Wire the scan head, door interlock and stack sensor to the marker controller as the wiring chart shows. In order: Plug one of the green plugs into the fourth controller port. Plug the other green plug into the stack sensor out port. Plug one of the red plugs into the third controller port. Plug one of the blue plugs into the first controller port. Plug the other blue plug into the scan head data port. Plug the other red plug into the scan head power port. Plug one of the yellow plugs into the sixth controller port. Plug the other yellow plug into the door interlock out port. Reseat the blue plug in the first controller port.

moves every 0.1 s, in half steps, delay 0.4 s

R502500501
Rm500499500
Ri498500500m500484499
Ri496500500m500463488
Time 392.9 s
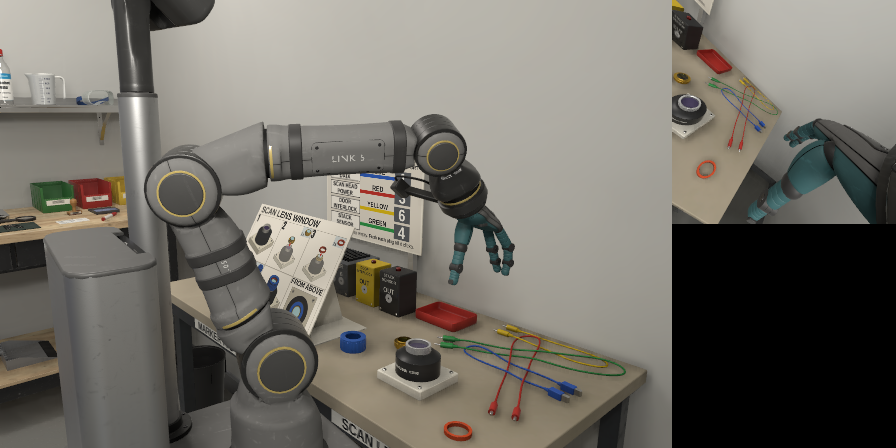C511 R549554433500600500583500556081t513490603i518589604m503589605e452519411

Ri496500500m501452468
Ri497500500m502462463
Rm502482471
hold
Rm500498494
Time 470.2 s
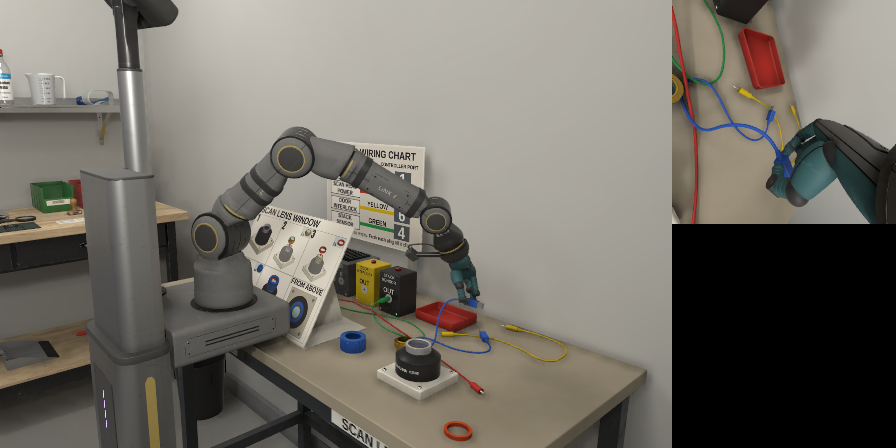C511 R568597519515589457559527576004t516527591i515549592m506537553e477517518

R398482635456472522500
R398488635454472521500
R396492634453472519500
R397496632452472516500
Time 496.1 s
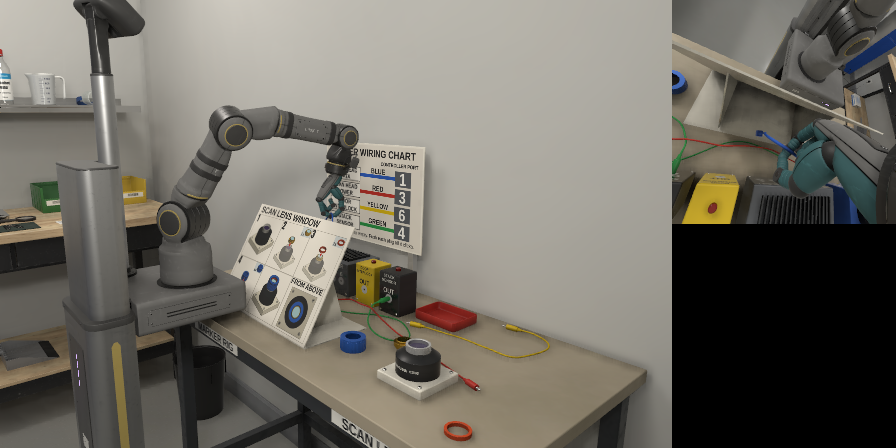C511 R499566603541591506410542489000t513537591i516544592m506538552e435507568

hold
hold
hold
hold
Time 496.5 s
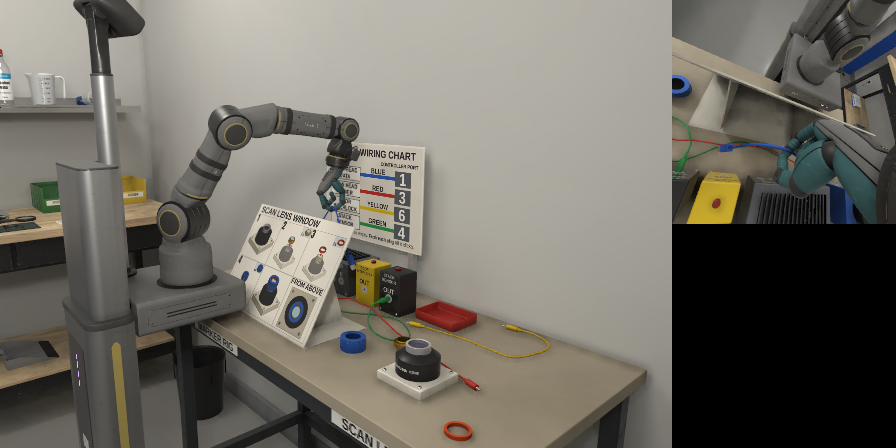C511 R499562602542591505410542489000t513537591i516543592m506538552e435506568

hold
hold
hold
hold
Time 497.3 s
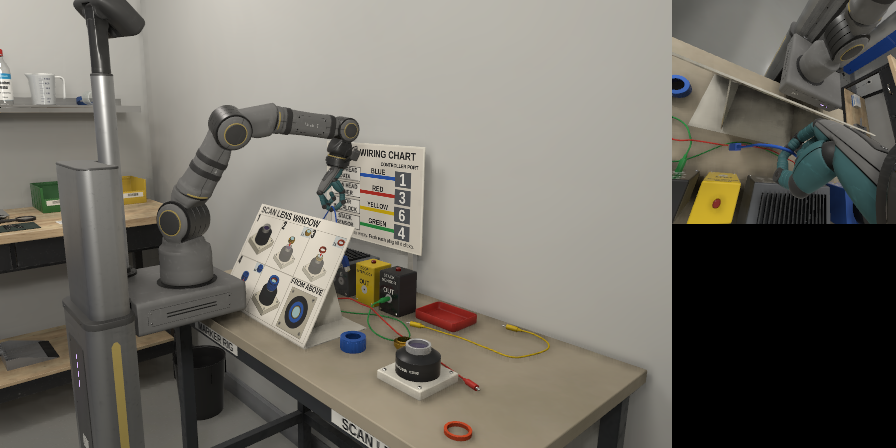C511 R499562602542591505410542489000t513537591i516543592m506538552e435506568

hold
hold
hold
hold
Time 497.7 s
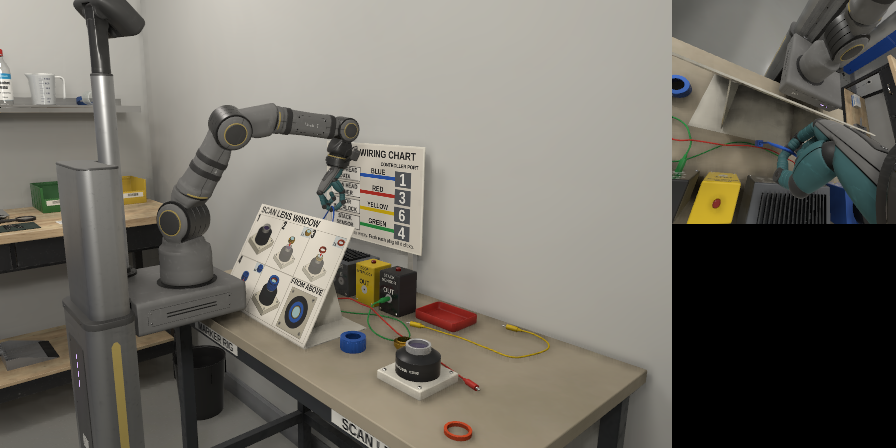C511 R499562602542591505410542489000t513537591i516543592m506538552e435506568

hold
hold
hold
hold
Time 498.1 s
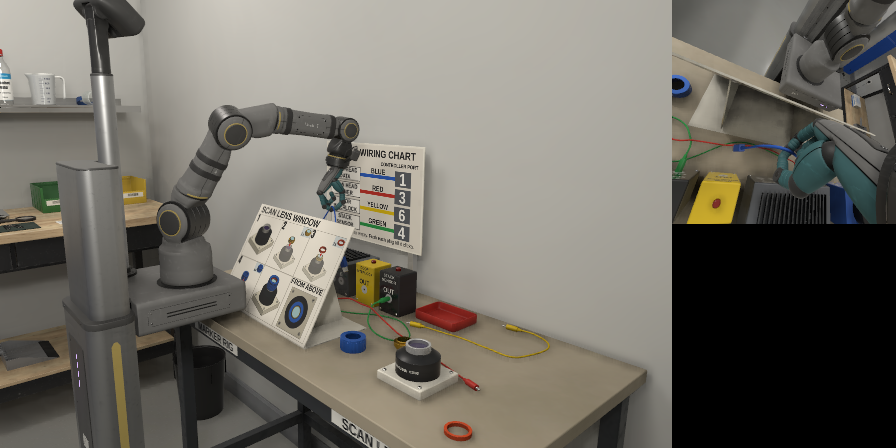C511 R499562602542591505410542489000t513537591i516543592m506538552e435506568

hold
hold
hold
hold
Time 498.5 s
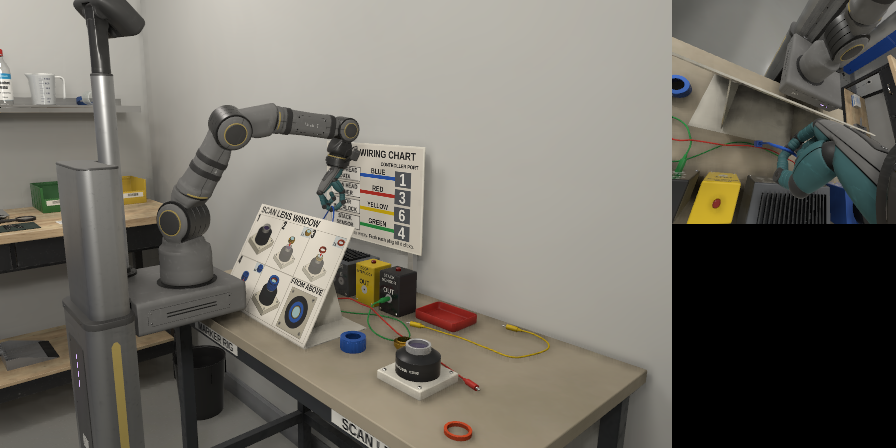C511 R499562602542591505410542489000t513537591i516543592m506538552e435506568

hold
hold
hold
hold
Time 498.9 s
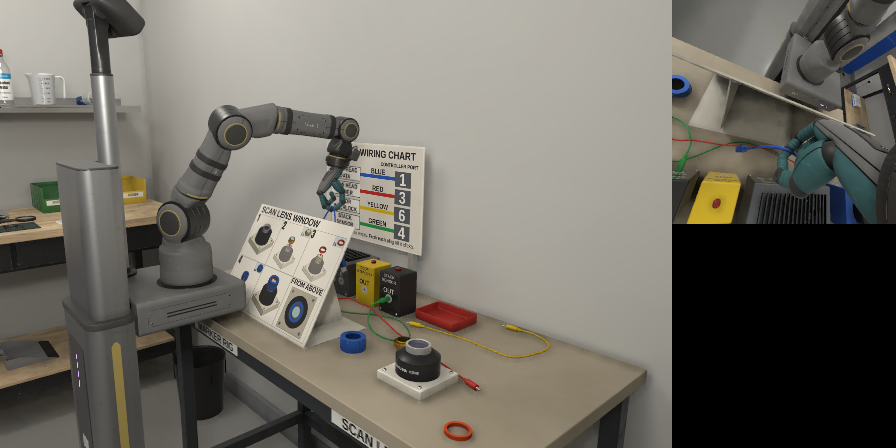C511 R499562602542591505410542489000t513537591i516543592m506538552e435506568

hold
hold
hold
hold
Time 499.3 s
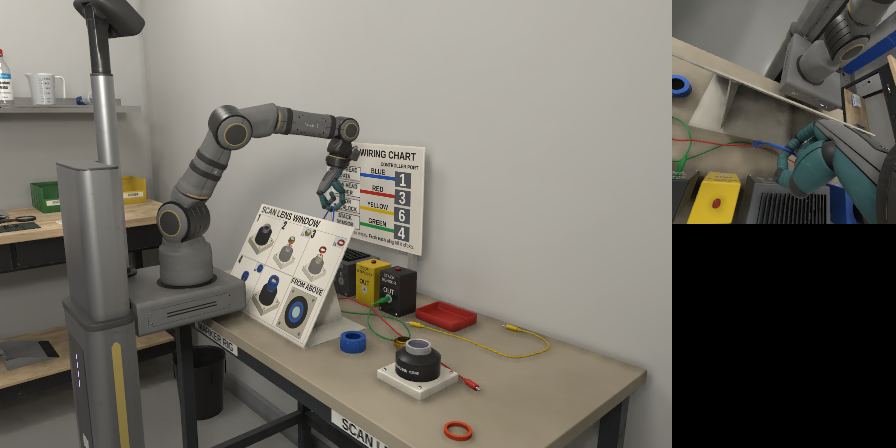C511 R499562602542591505410542489000t513537591i516543592m506538552e435506568

hold
hold
hold
hold
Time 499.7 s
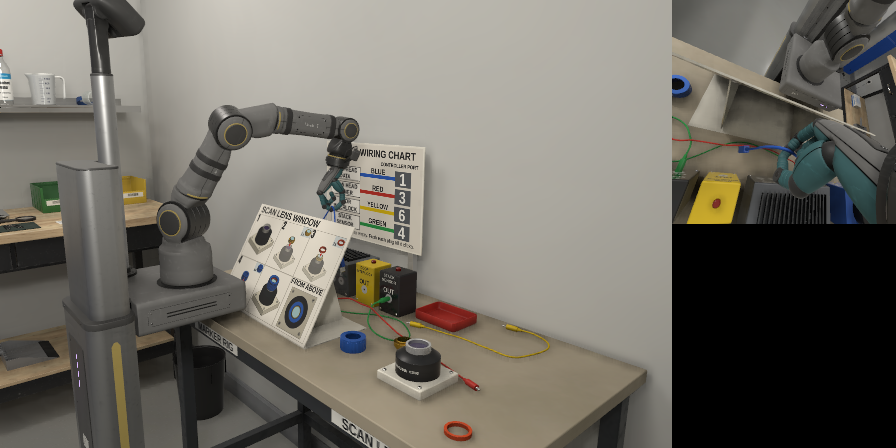C511 R499562602542591505410542489000t513537591i516543592m506538552e435506568

R486500518500498500500
R468502538501494503500
R442504569500490504500
R423506591499486506500
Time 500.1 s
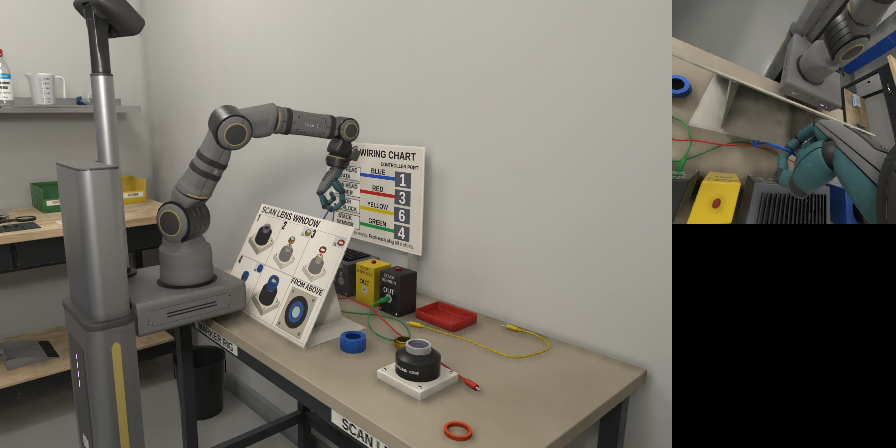C511 R499562602542591505410542489000t513537591i516543592m506538552e435506568

R406508612499482508500e485492529
R394508624499480508500e491494531
R386508632499478508500e496498535
R381506634499478506500e502502540
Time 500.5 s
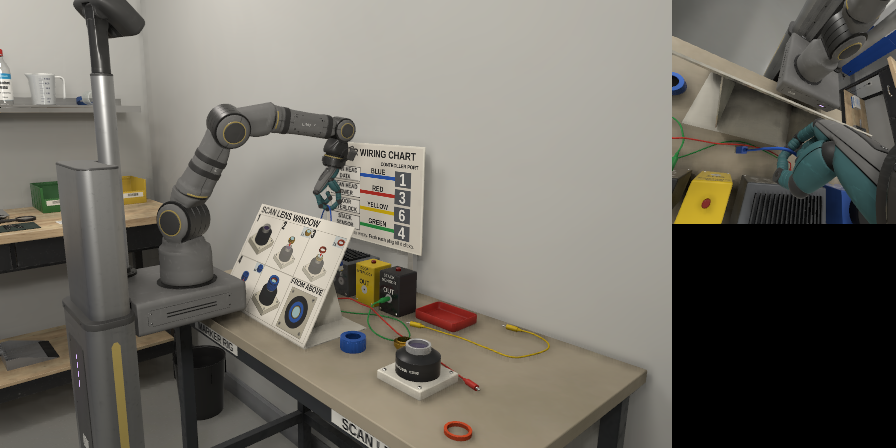C511 R497562605541591506410542487000t513537591i516543592m506538552e434505569

R376506631499478506500
R373506628499476506500
R366508618499474506500
R358510606498472506500
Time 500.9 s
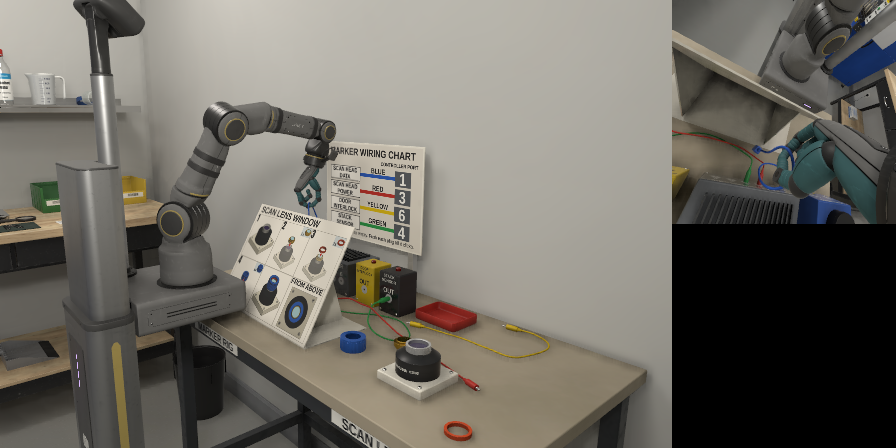C511 R482564622537592509410538479000t513537591i516543592m506538552e431504574

R348516584498470506500
R342522558498468506500
R345530520499470506500
R358534486500472504500
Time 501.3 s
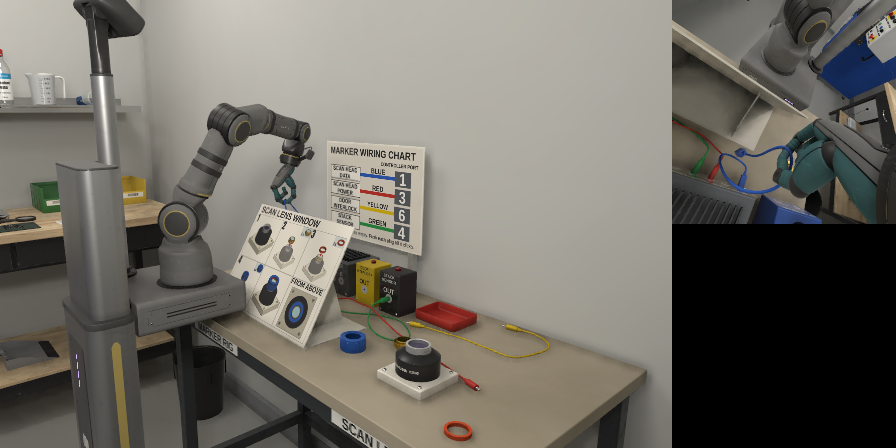C511 R460565646533594513413535466000t513537591i516543592m506538552e433505582

R380536459500476504500
R405534448499480502500
R430530450499486502500
R451526457499490502500e441480475
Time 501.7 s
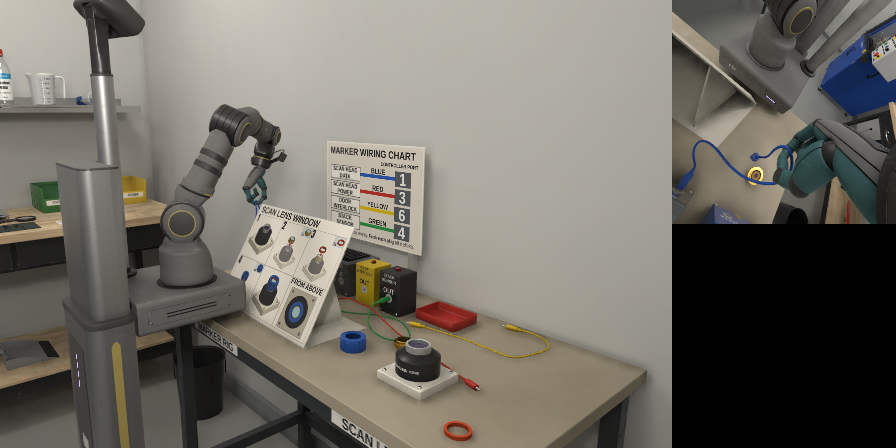C511 R436568657528595516419532451000t513537591i516543592m506538552e431506588

R471518472e461488483
Re480494491
hold
R502500496
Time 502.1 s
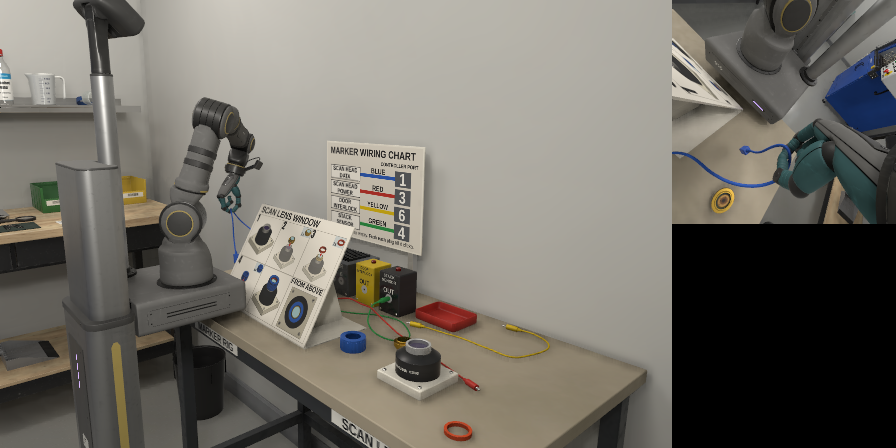C511 R420573652525595519425531442000t513537591i516543592m506538552e420501584

hold
hold
hold
hold
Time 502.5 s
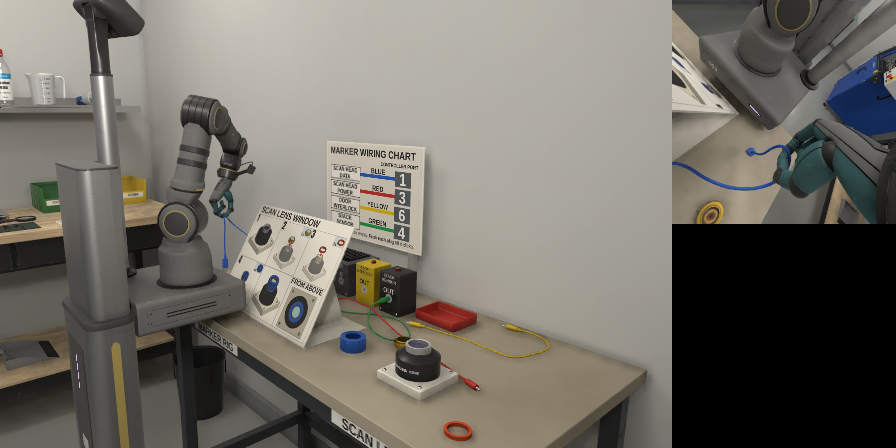C511 R414576647524595520426531440000t513537591i516543592m506538552e415499582

hold
hold
hold
hold
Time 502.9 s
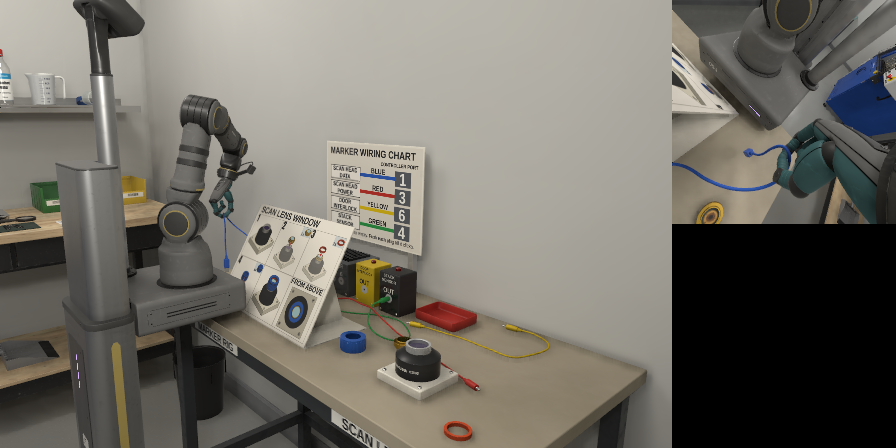C511 R415576647524595520426531440000t513537591i516543592m506538552e415499582

hold
R498516504498504504500
R494536508495508507500
R486562518493514512500
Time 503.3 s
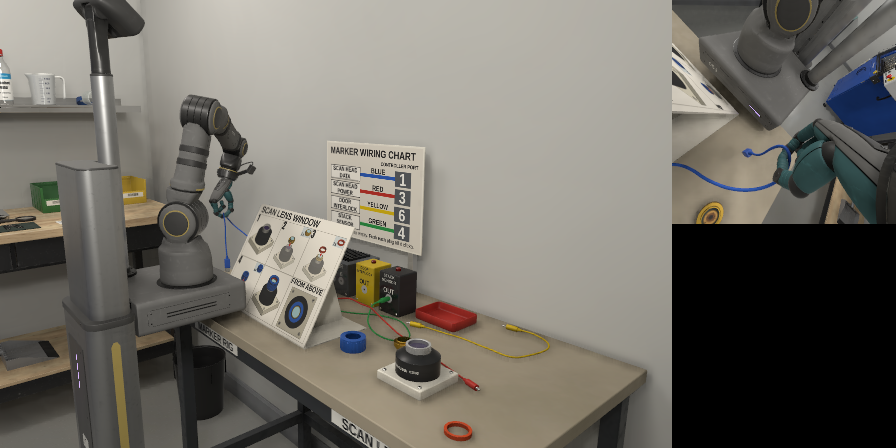C511 R415576647524595520426531440000t513537591i516543592m506538552e415499582

R478582530489520515500
R465598550488528519500
R456608566486534522500
R454618576487536525500
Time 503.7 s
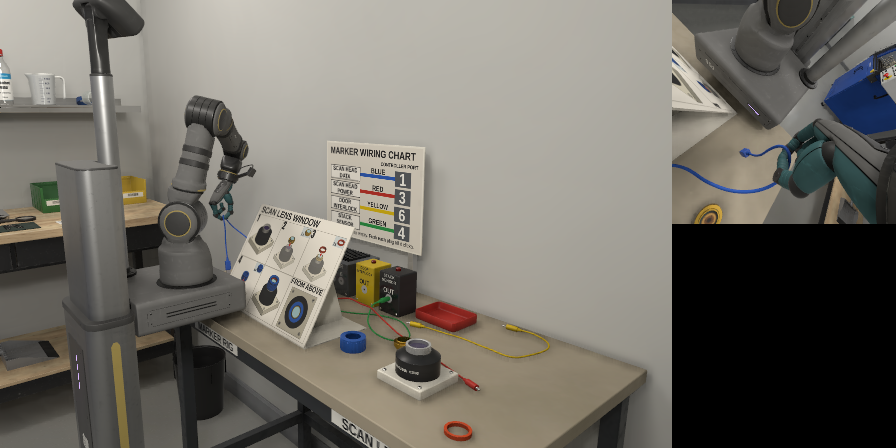C511 R414579648522596518424529441000t513537591i516543592m506538552e418500583

R459626574488536523500
R467626560490532522500
R477622547494528519500
R486610533495522515500
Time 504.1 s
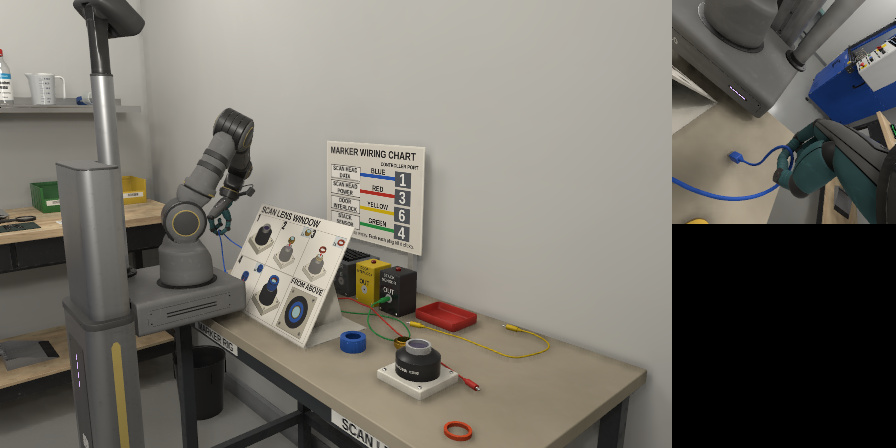C511 R408594655514599509414517452000t513537591i516543592m506538552e432508594

R493596525499518513500
R497576516499512508500
R500558511499510506500t505519485i505480483
R500536504501506503500t503510493i502489491m500499503
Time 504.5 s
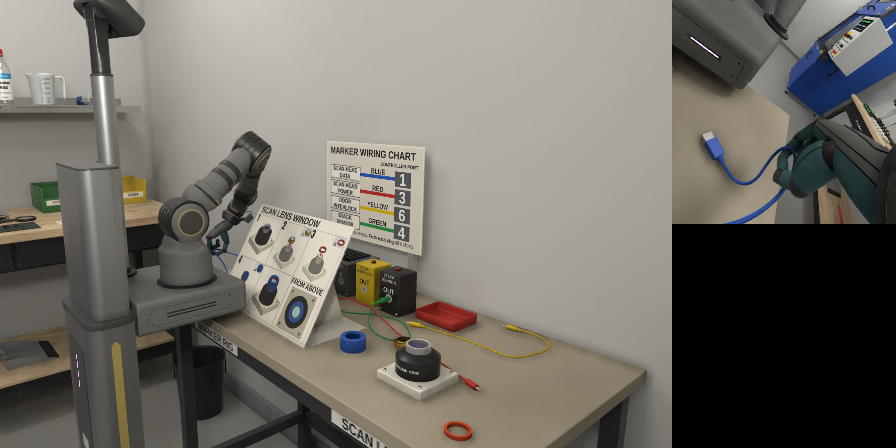C511 R403614664503600501406503466000t513537591i516543592m506538552e441523610

Rt501490501i499510500m500499505
Rt499474503i497526502m499499508
Rt499471502m499501506
Ri497521501m500500505
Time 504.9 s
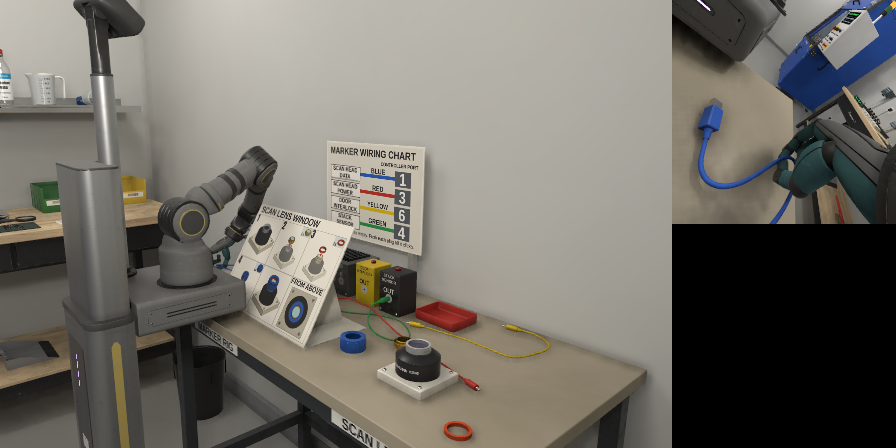C511 R402625667499600499404499472000t513537591i516543592m506538552e444534616

R502498501m500500503
hold
R502496501t500498500
R501486498
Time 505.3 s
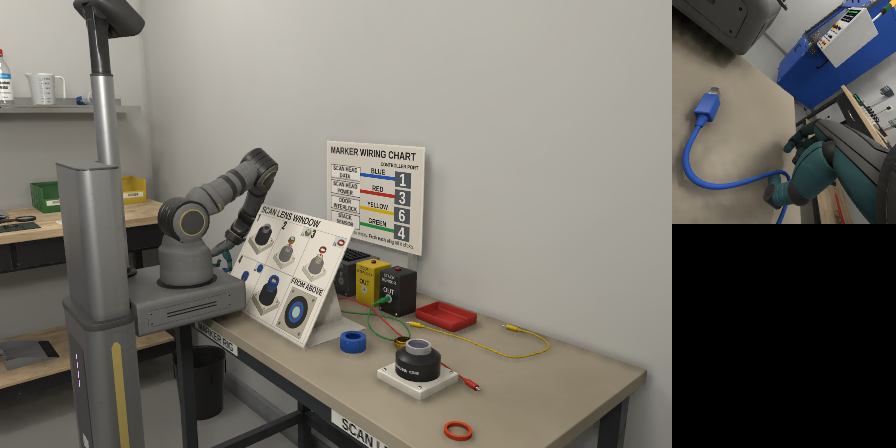C511 R402627667498600500404498474025t513514594i514566594m505537560e444535616

R501470498
R504450495
R506432492
R509418489
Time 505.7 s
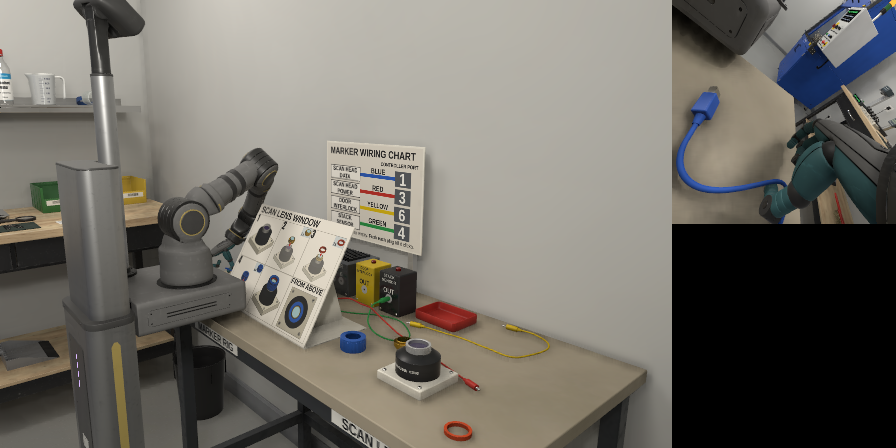C511 R402627667498600500404498474034t513508593i513572594m505537562e444535616

R510416487
R509436489
hold
R503484497
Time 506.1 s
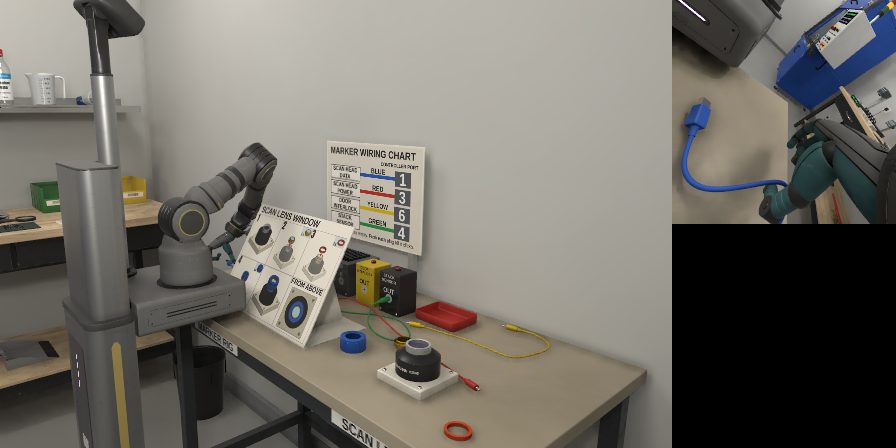C511 R402621667498600500404498474035t513507593i512572594m505537562e444531614

hold
hold
hold
R503500499501522487500t500502499i500497498
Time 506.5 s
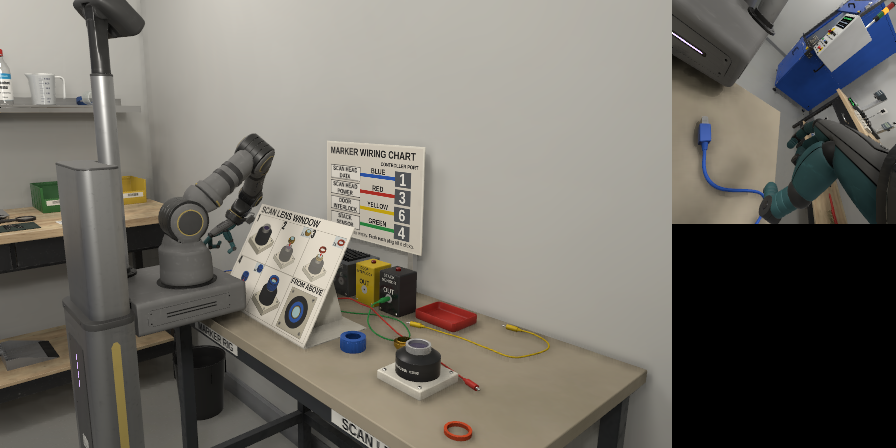C511 R403610665498600500403499474035t513507593i512572594m505537562e443525609

R502500501503544473500t501509498i501491498
R502500501501564461500t501512497i501488498
R502500501499572456500t501511498i501490499
R504500502497574457500t501504499i501495500
R506500502493576460500i500496500
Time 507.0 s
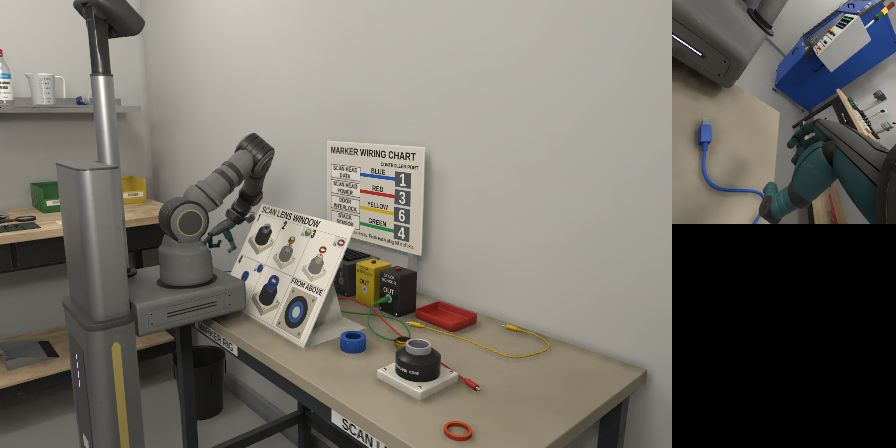C511 R403610666499600500403499475035t513507593i512571593m505537562e443524609

R506498502493578466500t500499500
R508498501493580471500t500501500i500498500
R509498500493582475500t500503500
R512498498494582480500t500503499i501496499
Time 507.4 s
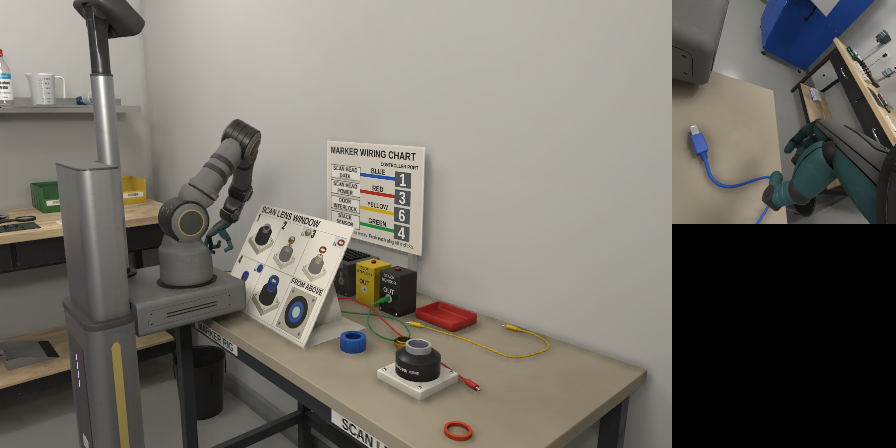C511 R404610666521598496403521510017t514519590i514560591m505537562e433514605

R512498498494582484500t500501500i500499500
R512498498495582487500t500503499i500497499
R512498497496582489500t500501500i499502500
R514496497498582490500i500502500
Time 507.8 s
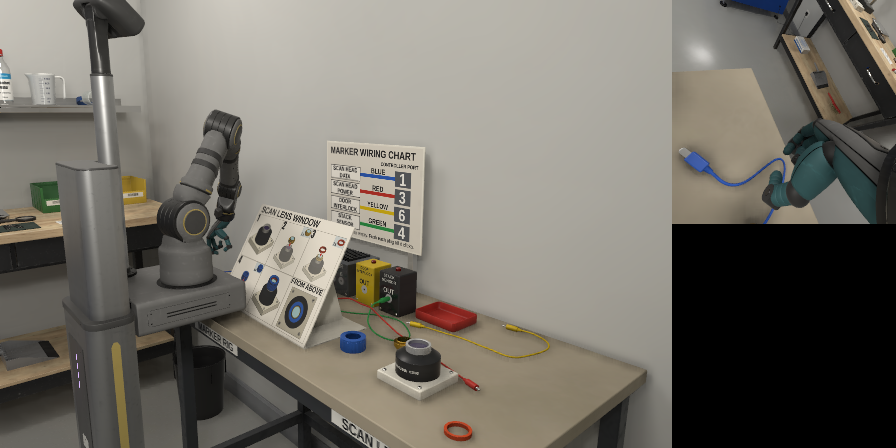C511 R405610666532593482417537543016t514519591i514557592m505537562e422508604

R515496496500582491500
R515498496502582490500
R516498494502582490500
R514498493502582490500
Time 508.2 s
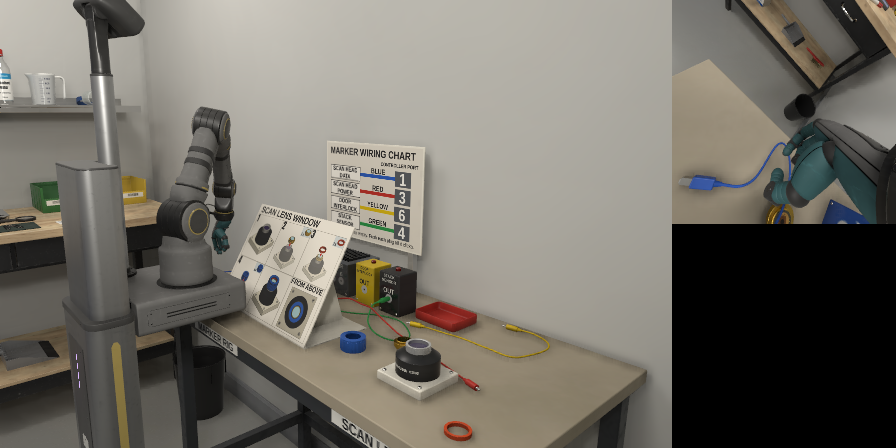C511 R407610665527589463452546575012t514522590i514555591m505537562e415506604

R514498493502582490500
R513498490500582489500
R514500488500582489500
R513500484498580488500
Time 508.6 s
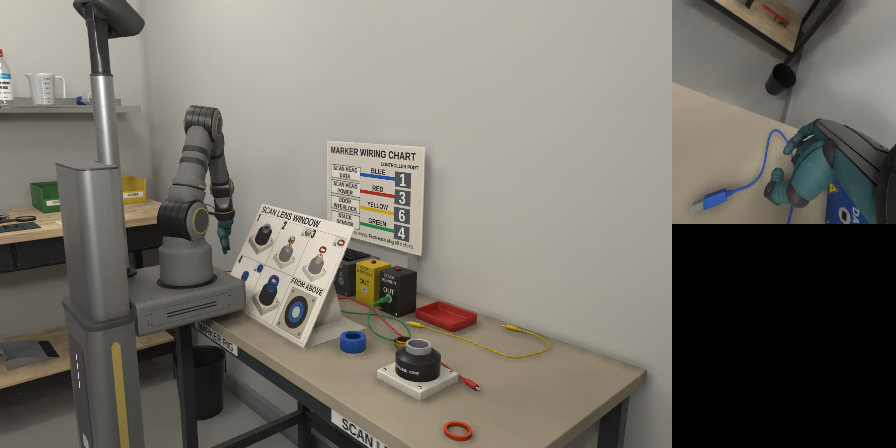C511 R408610664515588455486547587013t514522590i514558591m505537562e410505603

R511500481499580487500
R509502475499580487500
R506504466499578482500
R505508459498576480500
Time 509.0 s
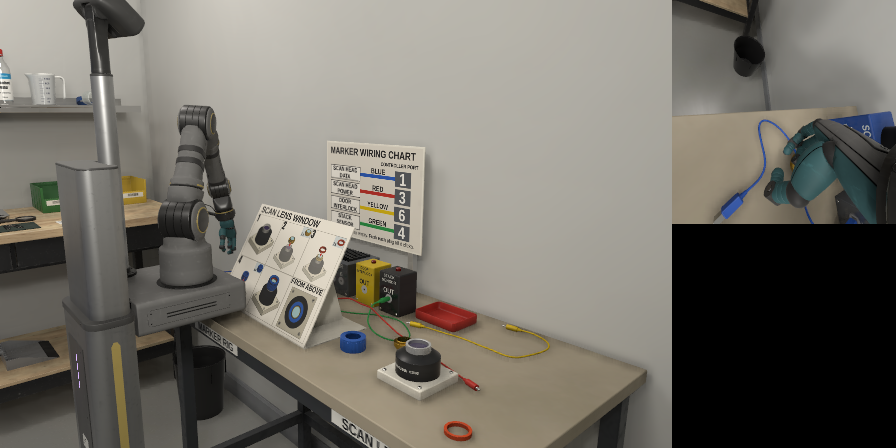C511 R410610663499588452527546584013t514522590i514558591m505537562e407504603

R503514453499576473500
R502520451498576469500
R499522452495574465500
R498520454494574463500
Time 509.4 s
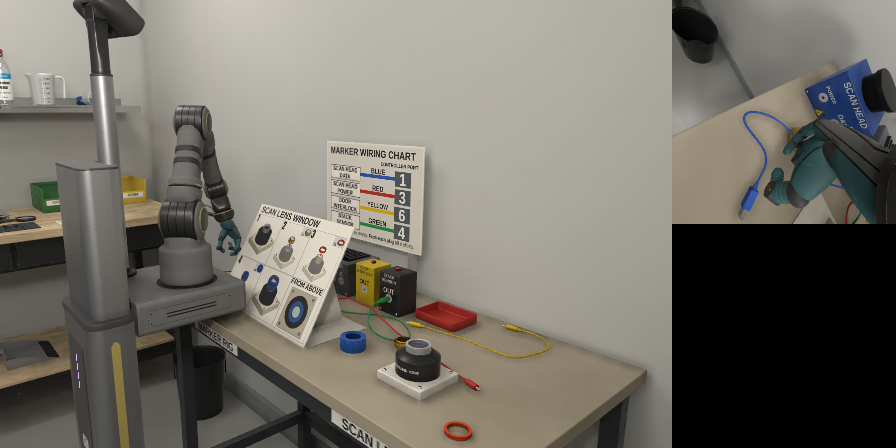C511 R411610659483588456567543561013t514522590i514558591m505537562e404504603

R497516457493574462500
R496516459488574462500
R497520462485574463500
R498526464482572466500
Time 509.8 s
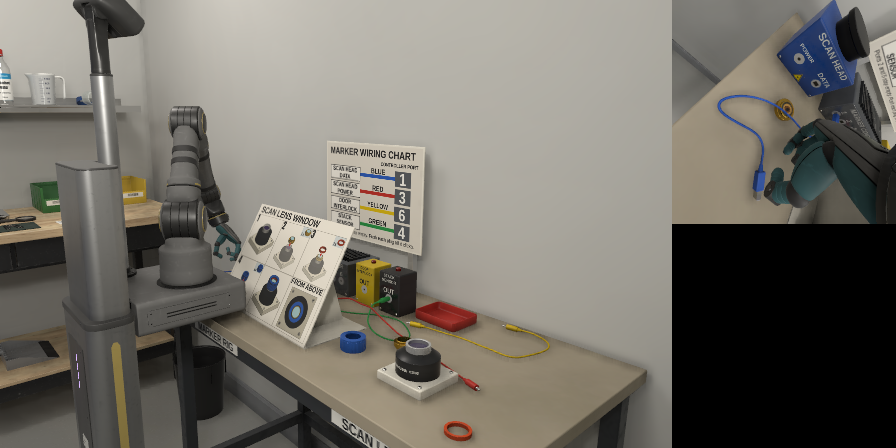C511 R411613652480591463591531528013t514522590i514558591m505537562e400505605

R497534471483558473500
R498538480486540481500
R499532487491524490500
R501524492495514496500
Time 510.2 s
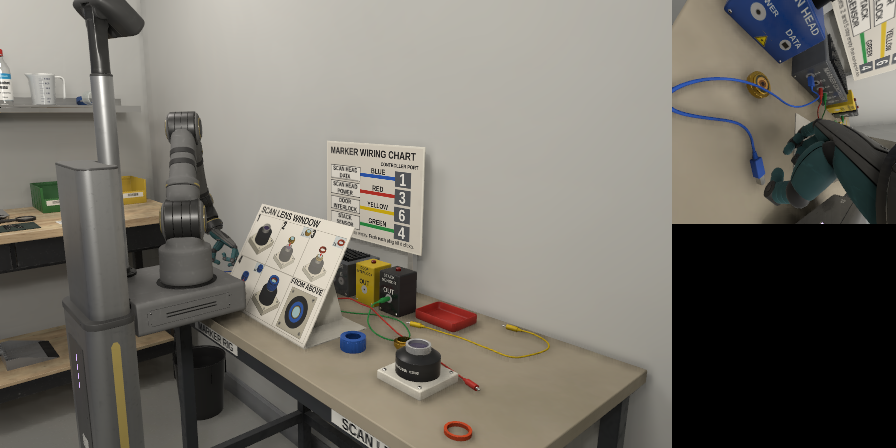C511 R410616646484593465598512488013t514522590i514558591m505537562e396509611

R502512496
hold
hold
hold
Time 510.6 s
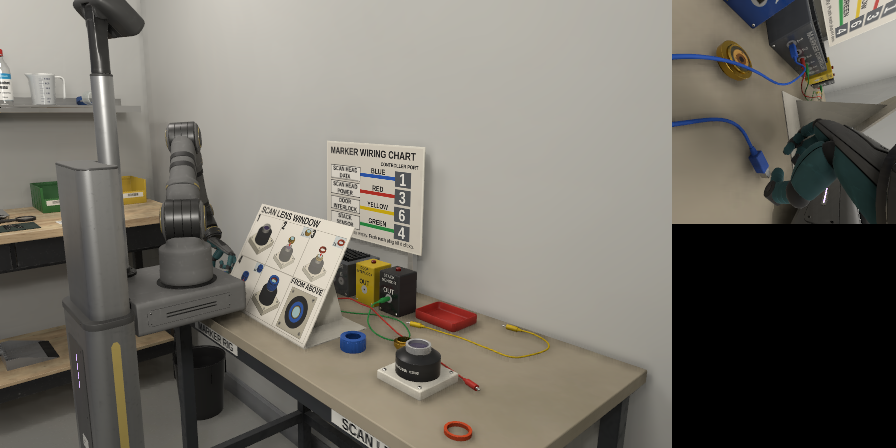C511 R409621642486592462592498462013t514522590i514558591m505537562e393516619

R504516506501498498500
R505532513
R504542515
R504538511500498500500
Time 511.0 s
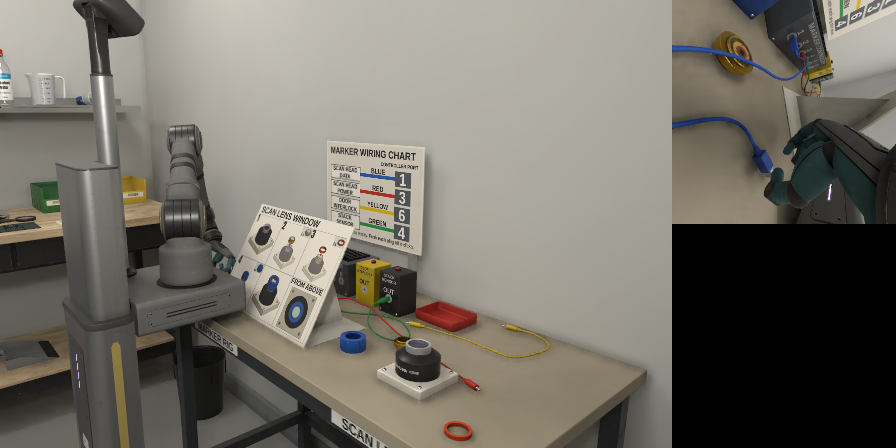C511 R409623641486591462591497459013t514522590i514558591m505537562e393517620

R504526506
hold
hold
hold
